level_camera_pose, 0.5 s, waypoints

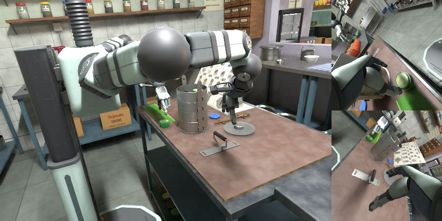R 185 292 636, 1 100 1, 0 -1 100, 81, tips 13 -10 103, 20 89 104, 5 90 105, -8 34 55. L -49 389 973, 0 100 -1, -39 1 92, 45, tips 12 0 105, 12 -79 106, 5 -36 62, -8 -34 55. Base. Camera 1268, -3 37 93, 100 9 0
R546573409501600501500499600081t500500500i500500500m500500500r500500500 L488597493500600499461501592045t500500500i500500500m500500500r500500500 B500500500

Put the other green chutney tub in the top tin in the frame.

Rt500499500 L488614494499600499462501592045r500500499
